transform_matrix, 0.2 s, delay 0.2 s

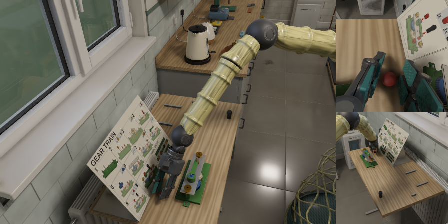R 962 200 33, 39 45 -80, 75 -66 0, 35. Camera 874 882 924, 5 -80 -60, -100 -1 -6
matrix: 0.525 0.755 0.393 0.962 0.604 -0.656 0.453 0.200 0.600 -0.001 -0.800 0.033; gripper: 0.035

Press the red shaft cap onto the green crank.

matrix: 0.528 0.752 0.394 0.961 0.601 -0.659 0.452 0.200 0.600 -0.001 -0.800 0.038; gripper: 0.013
